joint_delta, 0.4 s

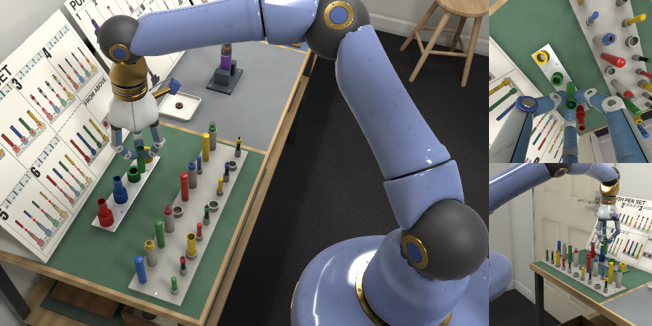R joints -133 -58 -116 79 -52 75 -101, 594 -112 125, 0 0 -100, -50 86 1, 11, tips 0 -13 146, 13 8 147, -11 6 146. Torso joints 532. Base. Camera 257 420 801, 15 -64 -75, -95 -31 7

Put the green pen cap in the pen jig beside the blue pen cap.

R459453480413477512469489t500510495i486492492m514493492 B500500500
